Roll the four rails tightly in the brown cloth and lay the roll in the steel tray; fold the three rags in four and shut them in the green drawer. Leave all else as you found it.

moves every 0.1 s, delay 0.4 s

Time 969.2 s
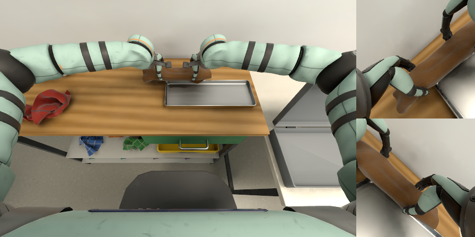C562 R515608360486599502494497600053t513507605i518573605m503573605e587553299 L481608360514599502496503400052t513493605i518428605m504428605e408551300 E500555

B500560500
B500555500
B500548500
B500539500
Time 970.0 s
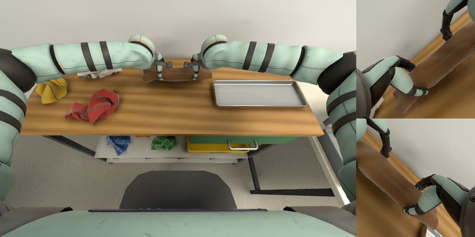C562 R516608360486599502494497600053t513507605i518573605m503573605e592553299 L482608360515599502495503400052t513493605i518428605m504428605e413551300 E500555

hold
hold
hold
hold
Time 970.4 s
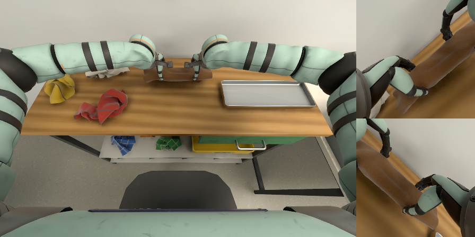C562 R516608360486599502494497600053t513507605i518573605m503573605e589553299 L482608360514599502495503400052t513493605i518428605m504428605e410551301 E500555

hold
hold
hold
hold
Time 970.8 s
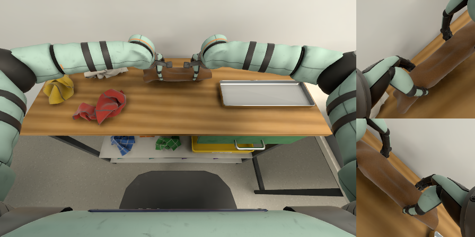C562 R515608360486599502494497600053t513507605i518573605m503573605e588553299 L481608360514599502495503400052t513493605i518428605m504428605e409551300 E500555

hold
hold
R500501498 L500501498
R500506499 L500505498
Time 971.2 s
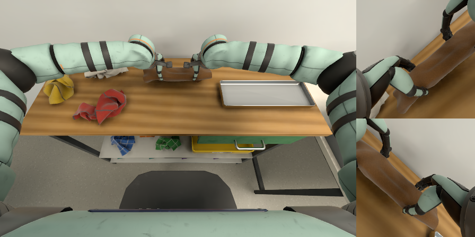C562 R515608360486599502494497600053t513507605i518573605m503573605e588553299 L481608360514599502495503400052t513493605i518428605m504428605e409551300 E500555

R500507499 L500507499
R500507499 L500507499
R500507499 L500507498
R499507498 L500506498
R499505495501499500500 L500504495
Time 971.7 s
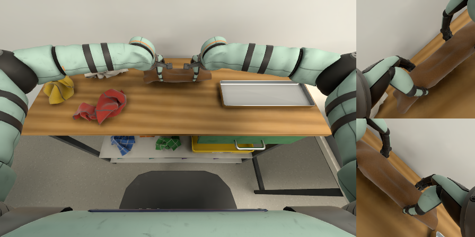C562 R515610360486599502494497600053t513507605i518573605m503573605e588554299 L482610360514599502496503400052t513493605i518428605m504428605e409552300 E500555

R500503492 L500503491
R500503490 L500502490
R500503490 L500502490
R500502490 L500503490
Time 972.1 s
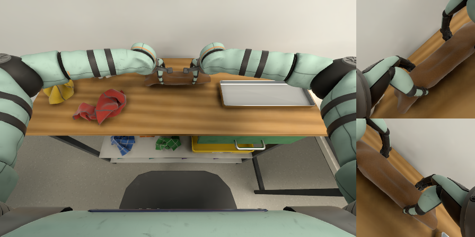C562 R515615360486599502494497600053t512507605i518573605m503573605e587557299 L481615360514599502496503400052t513493605i518428605m504428605e409556300 E500555

R500502491 L500503491
R500503491 L501502491
R500503490 L501502491
R500502491 L500502491
